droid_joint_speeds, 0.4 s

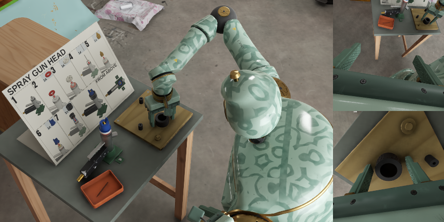R joints 136 53 -122 124 -107 87 -92, 467 -236 28, 0 0 -100, 75 67 0, 68. L joints 78 80 31 142 -88 127 -4, 276 272 317, 61 -45 -65, -59 -80 -1, 110. Torso joints 156. Base. Camera 213 651 1125, 17 -64 -75, -96 -27 1

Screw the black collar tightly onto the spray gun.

[-0.01, -0.01, 0.00, -0.01, 0.00, 0.00, 0.00, 0.69, 0.00, 0.00, 0.00, 0.00, 0.00, 0.00, 0.00, 0.00, 0.000, 0.000, 0.000, 0.000]
